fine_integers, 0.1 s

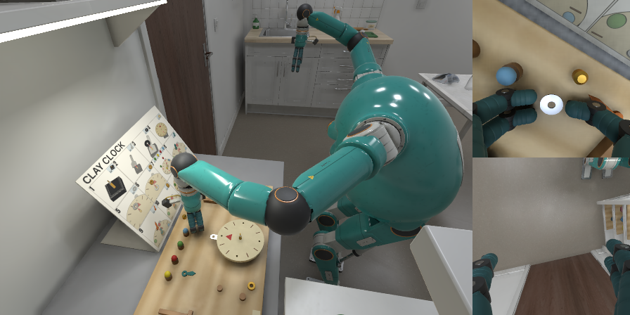R 386 -471 263, 0 0 -100, 0 100 0, 126, tips 0 -75 146, 12 74 147, -12 74 147. L 524 437 11, 0 0 -100, 60 -80 0, 29, tips 0 23 129, 12 -23 130, -12 -23 130. Base. Camera 208 841 645, 30 -73 -61, -93 -36 -3
38607,-47126,26289,19,31406,0,12610,0,-7488,14559,1151,7362,14674,-1152,7362,14674,52371,43666,1106,-29763,-10008,61,2919,0,2348,12929,1151,-2295,13022,-1152,-2267,13022,0,0,0

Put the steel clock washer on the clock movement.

38634,-47108,26286,24,31413,-9,12610,0,-7487,14560,1151,7360,14675,-1151,7360,14675,52335,43666,940,-29754,-10003,103,2102,0,1950,12931,1151,-1792,13024,-1151,-1766,13024,-10,-4,0
